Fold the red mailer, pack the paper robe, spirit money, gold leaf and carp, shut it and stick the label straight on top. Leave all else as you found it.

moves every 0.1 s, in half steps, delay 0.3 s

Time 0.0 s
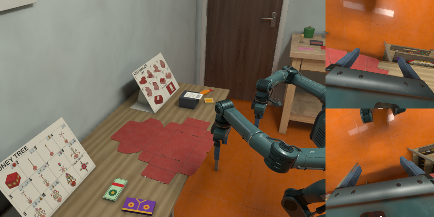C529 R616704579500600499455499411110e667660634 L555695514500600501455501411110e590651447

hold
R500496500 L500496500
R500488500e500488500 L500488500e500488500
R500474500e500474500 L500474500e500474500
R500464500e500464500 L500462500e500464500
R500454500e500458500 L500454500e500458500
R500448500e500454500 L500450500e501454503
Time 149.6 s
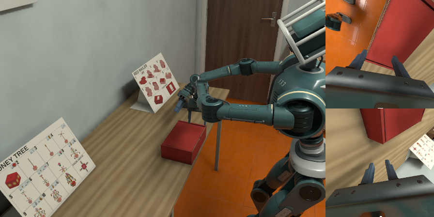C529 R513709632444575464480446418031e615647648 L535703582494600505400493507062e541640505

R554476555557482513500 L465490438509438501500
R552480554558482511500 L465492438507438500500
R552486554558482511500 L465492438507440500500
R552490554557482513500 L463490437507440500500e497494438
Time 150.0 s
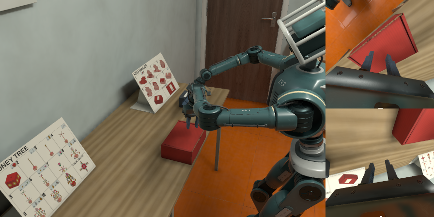C529 R525704644439579491496485401031e628633656 L527701568490599508408494460030e537639489

R552496554557482513500 L463490437507438500500e499492442
R551504555560482512500 L465490438509438501500e502496445
R549510554560482512500 L466490443507444500500e504498449
R551518555559482514500 L479496465504466500500e503494472
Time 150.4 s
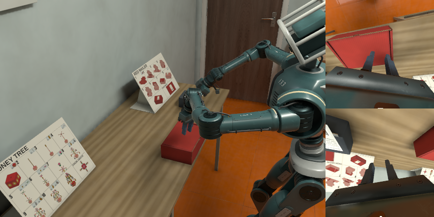C529 R537702656432571516509530405031e641631660 L519699554486599508437497422030e536638476

R551526555559482514500 Le502500489
R551530555559482514500 L500500500
R549530554559482514500
R551530551560482512500
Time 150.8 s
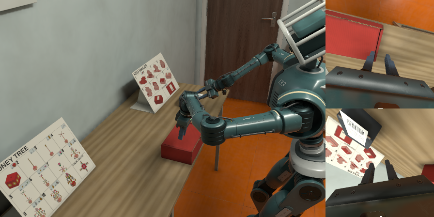C529 R548706668422552535515569429031e655639662 L514697546484598507460500408030e537637468

R551530548560482512500
R552530549559480514500
R547528542555480514500e494528494
R529518522534488509500
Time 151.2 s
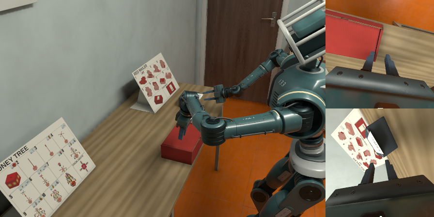C529 R560712680413527542514594469031e662646660 L514697546484598507460500408030e537638468

hold
hold
hold
hold
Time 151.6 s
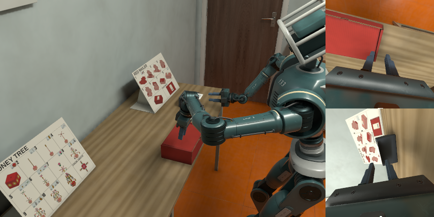C529 R567717686408510539509600496031e661650660 L514697546484598507460500408030e537638468

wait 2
R501498503
hold
R500500500
hold
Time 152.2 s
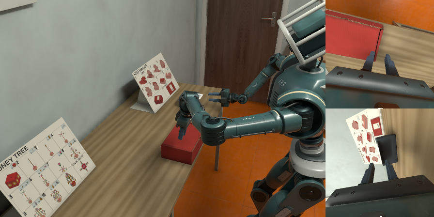C529 R566716686408510539509599496031e661650660 L514697546484598507460500408030e537638468

hold
R477504512
R455508522
R453506521
R461506519
R465504516
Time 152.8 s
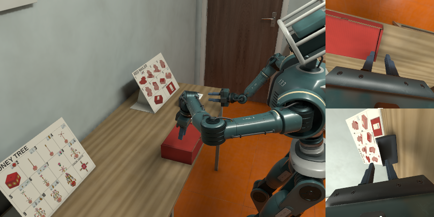C529 R563717688408510539509600496031e657652659 L515697546484598507460500408030e537638468

R470504512
R482502508
hold
hold
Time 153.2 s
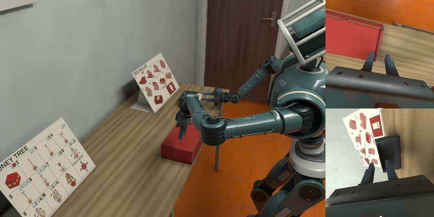C529 R554718692408510539509600496031e651655658 L514697546484598507460500408030e537638468

hold
R500500500
R500500500501500498469
hold
hold
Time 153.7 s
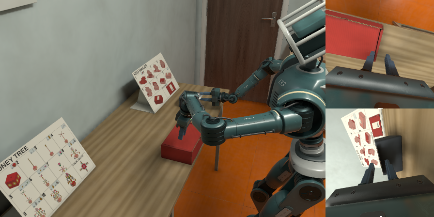C529 R553718692408510539509599496031e650656658 L514697546484598507460500408030e537638468

hold
hold
hold
hold
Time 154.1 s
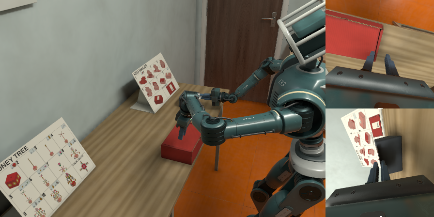C529 R553718692409510539510599496001e650655658 L514697546484598507460500408030e537638468

hold
R500488500 L470510527
R504470498 L439520552
R523444488500500500500 L430522561
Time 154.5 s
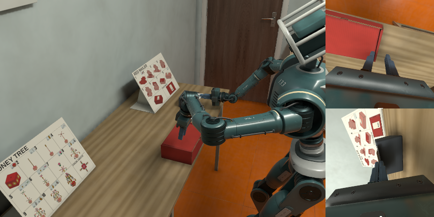C529 R553718692408510539509600496000e650655658 L514697546484598507460500408030e537638468

R539426474 L435518555
R523438437501500503500e546460509 L461510535
R497464403
R477486382502498504500
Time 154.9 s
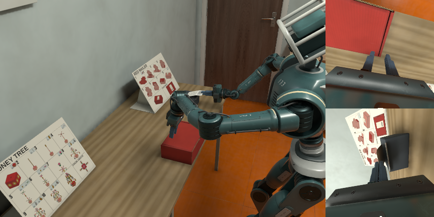C529 R557707689409511539510599496000e660648660 L501702558485599507460500408030e537641485

R466498376502498504500
R464504376502500504500e444530493
R464504376501500505500e433534488
R463502374e430540482
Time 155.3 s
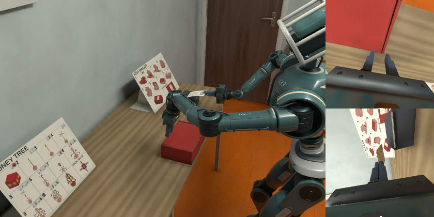C529 R554702665408508539508600497000e658648660 L499702560484598507460500408030e537641486

R465504375501500503500e427548474
R464504376502500504500e424552464 Le499492502
R464504376502500504500e420552455
R465504378500500504500e420550446 L500500500500498500500
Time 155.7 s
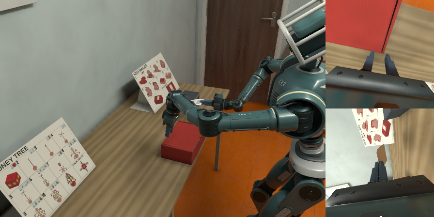C529 R546703637408506539505600498000e643657656 L499702560484598507460500408030e537641486

R466504376500500504500e422552436
R465504375502500504500e425552426
R464504376e430548417
R465504378501500503500e435542409
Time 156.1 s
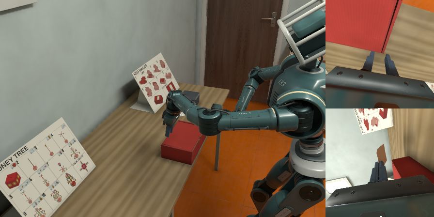C529 R538704610408503540503600499000e625669644 L499702560484598507461500408030e537640487

R467504386e444534409
R481502431501500503500
R495500476
hold
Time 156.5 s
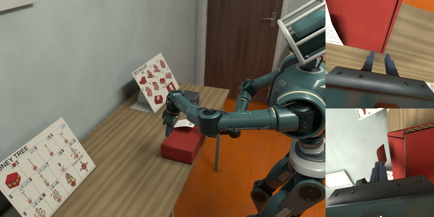C529 R530705583408501540501600500000e611678625 L499702560484598507461500408030e537640487

R499500502500498500500
hold
hold
R502514501496500491500 L512502530
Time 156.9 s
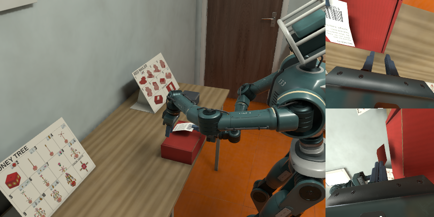C529 R529705580408500540500600500000e610679622 L499702560484598507461500408030e537640487

R502528501493500484500 L525504561
R501530503493500484500 L530504571
R499526502494500487500 L529504568
R500522500495500488500 L529504568
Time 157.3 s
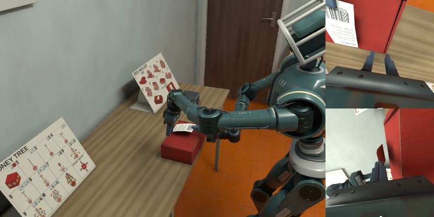C529 R529708580408506539506600498000e610680622 L502703566484598507460500408030e538641493

R501518498495500488500 L528506567
R500512500 L525514561
R500504500 L521526552
L512540530
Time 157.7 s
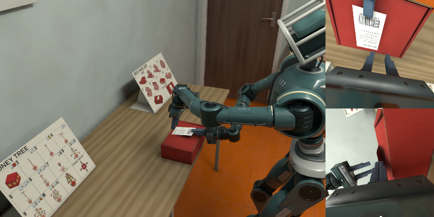C529 R529713580410517539515599494000e611680623 L508704581484599507461500408030e542642507

L506548510e511518516
L502540501
L500528500
L500522500
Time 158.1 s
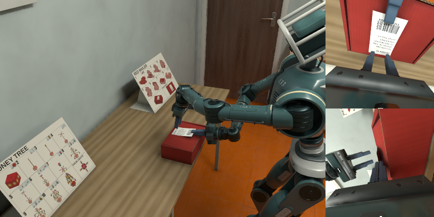C529 R529714580410517539516598493000e611680623 L512712588484599507461500408030e547646515

L498520499
L500514500
hold
hold
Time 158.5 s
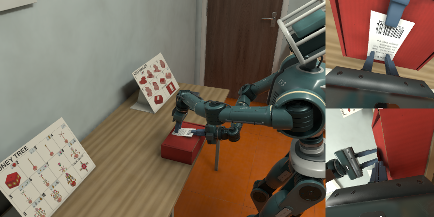C529 R529714580410517539516598493000e611680623 L512717589484598507461500408030e548648516

R500498500500500500514
R500496500
hold
R504498498
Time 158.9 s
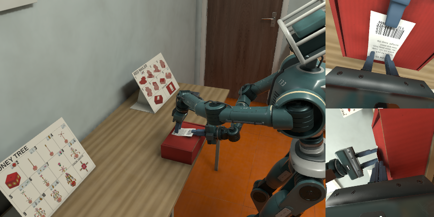C529 R529714581410517539516599493004e611680623 L512717589484598507461500408030e548648516

R518496492
R537494485e503502502
R541492485
R540490484
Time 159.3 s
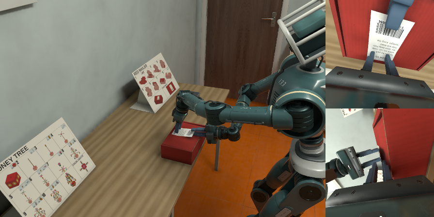C529 R531713580409517539516599493014e612681623 L512717589484598507461500408030e548648516

R540492484
R534492485
R521496492
hold
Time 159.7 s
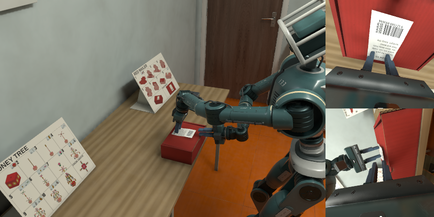C529 R541711576409517539516598493014e613682623 L512717589484598507461500408030e548648516

hold
hold
hold
hold
R498502499
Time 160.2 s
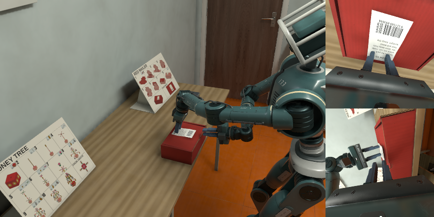C529 R543710575410517539516599493014e614683623 L512717589484598507461500408030e548648516

hold
R497502501
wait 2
R521486527496500491536 L504492498
R544472556492500482500e530468567 L513476494
R549472582492500479500e546452587 L536476486
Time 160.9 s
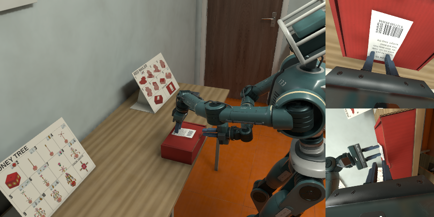C529 R543710574410517539516599493014e614683623 L512717589484598507461500408030e548648516

R543482597492500482500e565446591 L553496478
R539486607492500482500e577438590 L536520482
R539486607492502482500e586430583 L513534494
R539486607494502483500e595426572 L502526501
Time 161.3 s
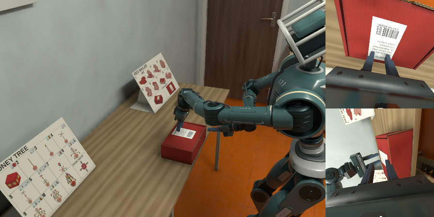C529 R552705588413531537528595488041e624674641 L517714586484598507460500408030e544647509

R537488598493500484500e595426556 L502508501
R523494560 L505492499
R507498520 L515474495
L534476485
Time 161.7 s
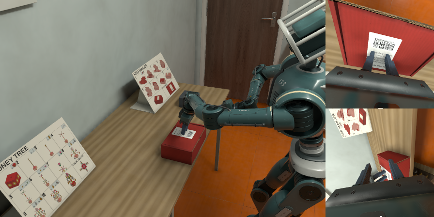C529 R561702611418544536541590483050e645657656 L520717585483598507461500408030e544648509

L553496478e488492470
L538522483
L512534495
L502526501
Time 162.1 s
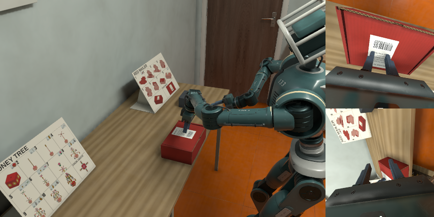C529 R563701616419546535543589482050e647656657 L526714582484598507461500408030e542647504

L502506501
L500476500
L499440495
L491426464
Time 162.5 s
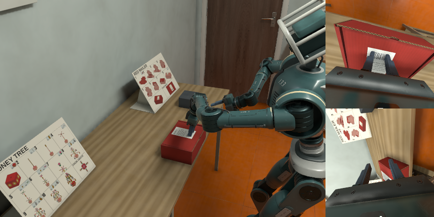C529 R563701616419546535543589482050e647656657 L529717581483598507461500408030e542648503

L483438430e475460427
L476454402
L472466386
L469472380
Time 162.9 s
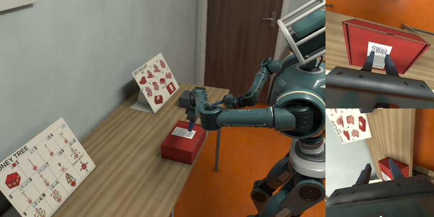C529 R563702616419546535543589482050e647656657 L528706576484598507461500408030e538641494

L469474380
L469474380e515478384
L472476386
L483486430
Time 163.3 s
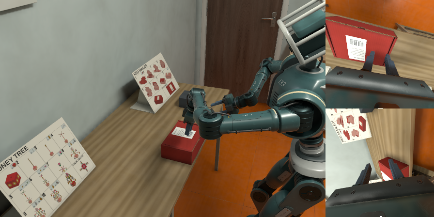C529 R563702616419546535543589482050e647656657 L521698551483598507461500408030e537637469

L494496478
hold
hold
hold
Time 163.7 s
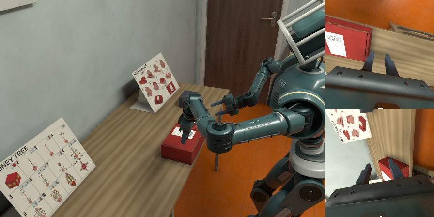C529 R563701616419546535543589482050e647656657 L517694532484598507460500408030e540635454

hold
L500500500
hold
hold
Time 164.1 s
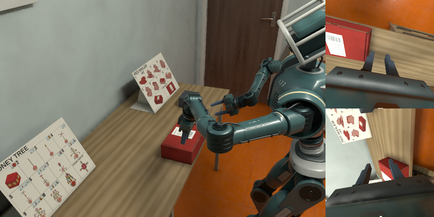C529 R563702616419546535543589482050e647656657 L516694532484598507460500408030e540635454

hold
hold
hold
hold
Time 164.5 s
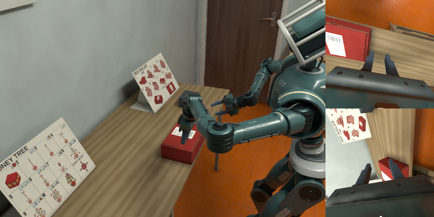C529 R563702616419546535543589482050e647656657 L517694532484598507460500408030e540635454

hold
hold
hold
hold
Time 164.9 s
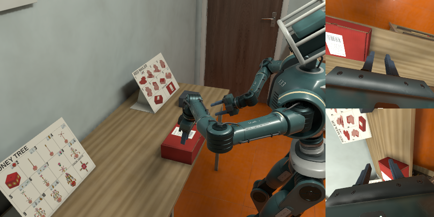C529 R563702616419546535543589482050e647656657 L516694532484598507460500408030e540635454

done
